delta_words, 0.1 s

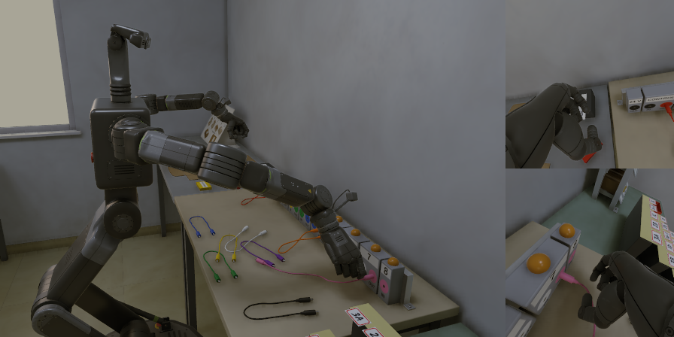R 274 590 934, 26 95 17, 36 7 -93, 12, tips 18 28 107, 18 67 108, 6 43 74, -10 40 66, -22 39 58. L -58 420 1771, 20 95 -25, -78 0 -62, 13, tips 17 -27 107, 18 -67 108, 6 -43 74, -10 -41 66, -22 -39 59. Base. Camera 652, 0 30 95, 100 -1 0

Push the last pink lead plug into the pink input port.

R left 34 up 15 away 8 ccw 16 tipright 1 open 1t500500500i500500500m500500500l501500501 L right 0 tipaway 0 open 1t500500500i500500500m500500500r500500500l500500499 B500500500
